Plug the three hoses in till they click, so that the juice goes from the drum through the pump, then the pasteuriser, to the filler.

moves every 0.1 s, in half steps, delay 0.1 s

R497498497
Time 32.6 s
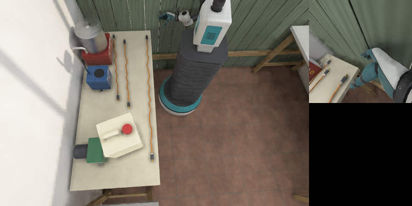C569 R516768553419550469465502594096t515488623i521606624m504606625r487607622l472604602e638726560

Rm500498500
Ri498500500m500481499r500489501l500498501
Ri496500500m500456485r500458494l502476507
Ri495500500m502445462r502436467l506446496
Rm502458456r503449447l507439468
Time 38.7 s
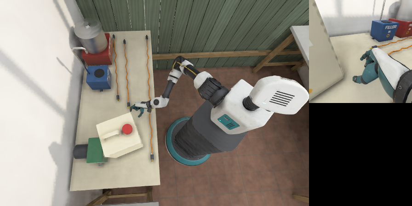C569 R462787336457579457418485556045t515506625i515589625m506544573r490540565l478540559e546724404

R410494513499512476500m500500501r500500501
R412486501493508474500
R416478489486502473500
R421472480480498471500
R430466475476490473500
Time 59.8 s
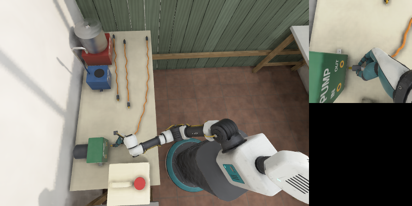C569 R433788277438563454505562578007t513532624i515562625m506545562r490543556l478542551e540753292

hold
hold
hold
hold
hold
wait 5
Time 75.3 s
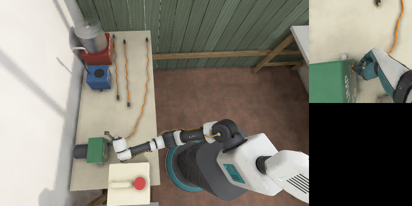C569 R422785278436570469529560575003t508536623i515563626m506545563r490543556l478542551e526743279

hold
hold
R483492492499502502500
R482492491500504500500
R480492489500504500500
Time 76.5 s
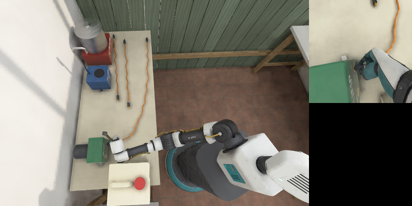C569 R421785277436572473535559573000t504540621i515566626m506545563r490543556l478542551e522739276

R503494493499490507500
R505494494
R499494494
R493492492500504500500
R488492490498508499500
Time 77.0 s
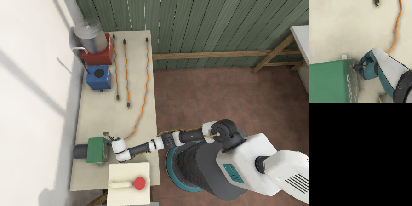C569 R422785277435571471531559574001t506540621i516566626m506545563r490543556l478542551e525742278

R480490489500510497500
R478490490500510497500
hold
R482492491499502502500
hold
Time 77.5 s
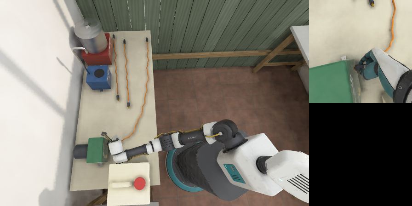C569 R421784277436574476539557572000t504541620i515567626m506545563r490543556l478542551e521737274

hold
hold
R493492492498490509500
R504492495497484513500
R504492495500488510500
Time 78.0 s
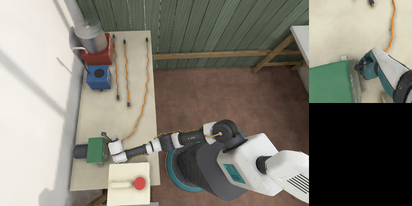C569 R421784277436573475538558572000t504542620i515567626m506545563r490543556l478542551e521737275

hold
R493490492499502502500
R486488492498508499500
R482488491498512496500t512528486
R478488490500510497500
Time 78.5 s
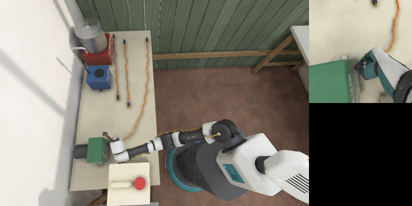C569 R421784277436572474536558573000t505541621i515567626m506545563r490543556l478542551e523739276

R480488489500506500500
hold
hold
hold
hold
R494492495498494506500
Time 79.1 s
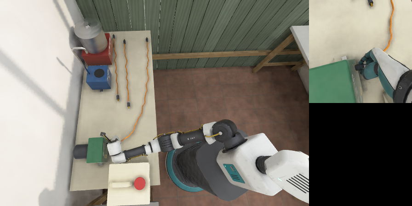C569 R420784277437574478542557571000t504542620i515567626m506545563r490543556l478542551e519735273

R503492497498488509500
R507494498498488509500
R510492498499490507500
hold
hold
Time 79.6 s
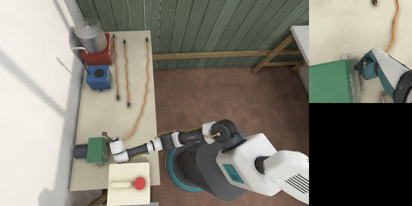C569 R421784277435571473534559573000t506541621i516567626m506545563r490543556l478542551e523740277

hold
hold
R505490497
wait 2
R505492497499498502500t505516494i503477493
Rt500501500i500500501
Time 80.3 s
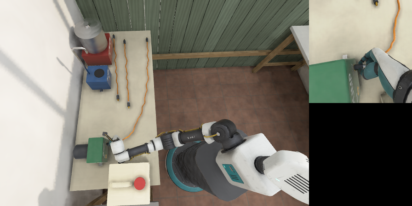C569 R421784277435571473533559574001t507540621i516566626m506545563r490543556l478542551e524741277

Rt500498500i500503500
Rt500496499i499504499
Rt502487501i499506498m500499503r500499502l500499501
Rt505486502m500499506r500496504l501498505
Rt506489503r500499505l500499503
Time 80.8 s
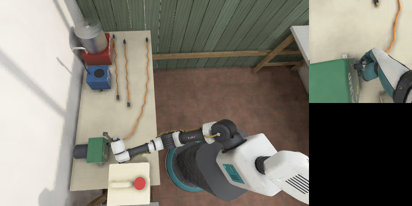C569 R421784276435570472532559574012t508532622i516574626m506544564r490543557l478541552e524741277

Rt505495502i499500500m500500506r500499503l501499505
Rt504498501i500498500m500500506r500501504l501499504
Rt502499500
Rr500501503l500499502
Rm500500501r500500502l500500501
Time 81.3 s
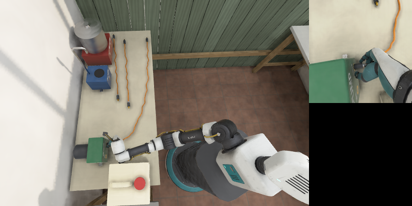C569 R421784276435570472532559574020t514524624i515574625m506544573r490541563l479539558e524741277

Ri500498500l500500501
Ri500499500r500499501
Rt501500500i500499500m500500501r500499501
R511482506t501498500i500501500
R522460518
R534450528504494498500t500497500i500502500r500500501
R542454528512482494500i500499500
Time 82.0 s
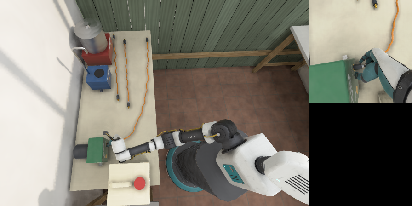C569 R423780278435570472532559574022t515522624i515575626m506544574r490540565l478539559e526742280

R540472524520470491500
R533490516524462489500
R530504511529458490500
R529506508532456492500
R529506508532458492500
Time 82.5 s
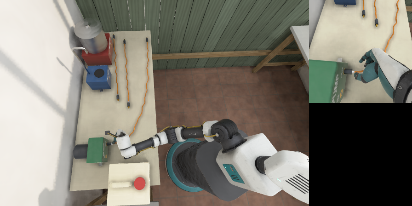C569 R433776284449580470513542590023t515520624i515574626m506544574r490540566l478539559e531747287

R531504509529458493500
R532502511530458491500
R531498512530458488500
R531496512530460485500
R534496515531460487500
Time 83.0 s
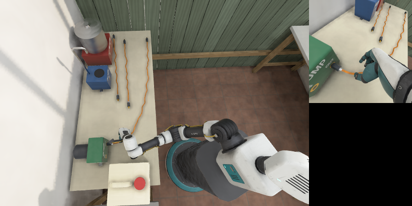C569 R441778287467592477478516596023t515520624i515574626m506544574r490540566l478539559e539752291

R536496513533462488500
R537496512534462486500
R537496512534462486500
R539496516534462483500
R537496517532464482500
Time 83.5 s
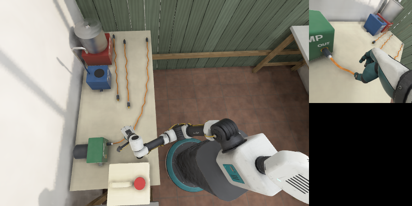C569 R450778292484599498446493584023t515520624i515574626m506544574r490540566l478539559e546756294

R537496517533464481500
R536498516535466479500
R536498516535466479500
R537500517536466480500
R540500517537466483500
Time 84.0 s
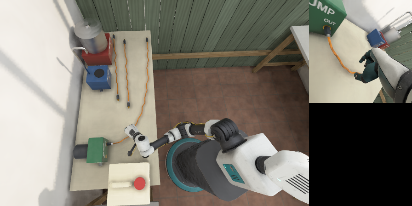C569 R460778298498597526420483558023t515520624i515574626m506544574r490540566l478539559e553759298

R540500517538468482500
R539500518538470479500
R536500519537472476500
R535500518537472476500
R535502518539472477500
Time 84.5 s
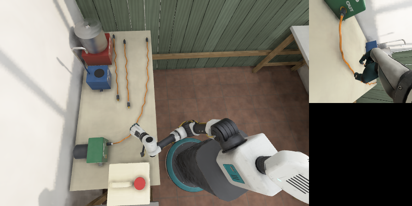C569 R471778304503582557404485526023t515520624i515574626m506544574r490540566l478539559e563761301

R535502518539472480500
R533502516534474483500
R527500511527478488500
R518500507519484492500
R509498502
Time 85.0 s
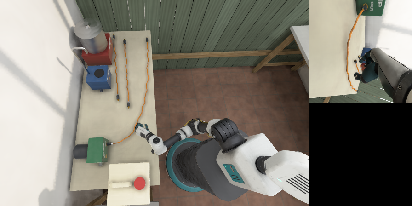C569 R479778310498559580400498499023t515520624i515574626m506544574r490540566l478539559e574762304

R503498500503498500500
hold
hold
B500503500
B498510500
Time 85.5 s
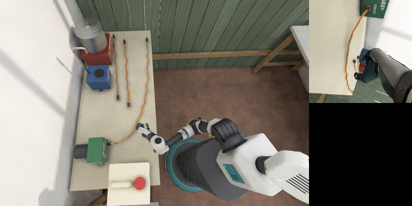C569 R480778310496556583400500495023t515520624i515574626m506544574r490540566l478539559e576762305

B496520500
B494531500
B492540500
B491546500
B490552499
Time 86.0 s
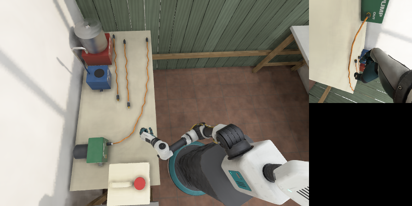C569 R488778300496556583400500495023t515520624i515574626m506544574r490540566l478539559e585763294

B489555499
B489555500
B490552500
B491549500
B491544500
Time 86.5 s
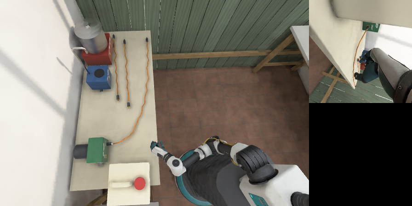C569 R507777277496556583400499495023t515520624i515574626m506544574r490540566l478539559e603762272

B493535500
B495526500
B497515500
B500507500
B505508500
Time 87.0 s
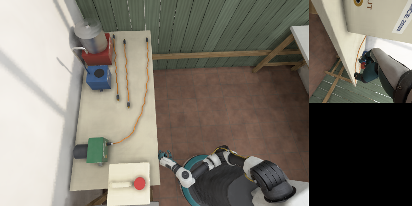C569 R519777263496556583400499495023t515520624i515574626m506544574r490540566l478539559e614762258

B513518500
B521530499
B528539499
B532546500
B534549500
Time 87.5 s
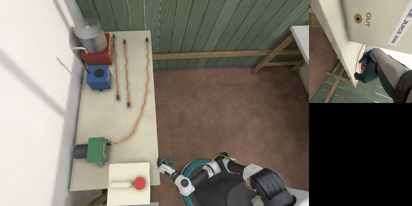C569 R516778249496556583400499496023t515520624i515574626m506544574r490540566l478539559e612763242

B533548500
B531544500
B527537500
B520529500
B512518500
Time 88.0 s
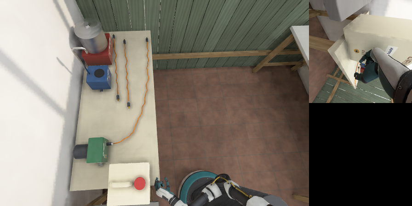C569 R512778218496556583400500496023t515520624i515574626m506544574r490540566l478539559e608762213

B505507500
hold
hold
hold
hold
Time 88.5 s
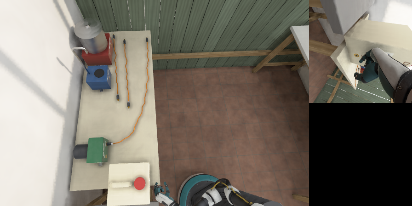C569 R512778214496556583400500496023t515520624i515574626m506544574r490540566l478539559e608762208

hold
hold
hold
hold
R503484467502484494500t500493500i500507500
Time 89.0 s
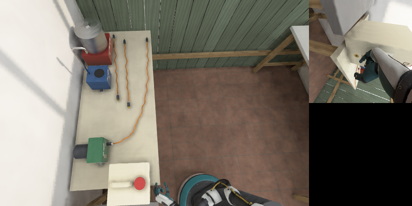C569 R512778213496556583400500496023t515520624i515574626m506544574r490540566l478539559e608762207

R505470430506468489500t500494500i500506500
R493466407508460486500t500485500i500514500
R471470408508464486500t500495500i500504500
R438484424506480487500t500487500i500512500
R409502447503498490500t500495500i500504500
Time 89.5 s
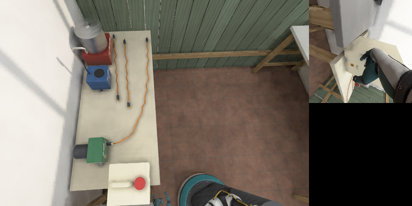C569 R509772196480553583405510471041t515509624i515585626m506544574r490540566l478539559e610765193

R393514468501510496500t500492500i500508500
R390520481497518500500
R395520487496520505500
R399520488495520509500
R406520489494518513500
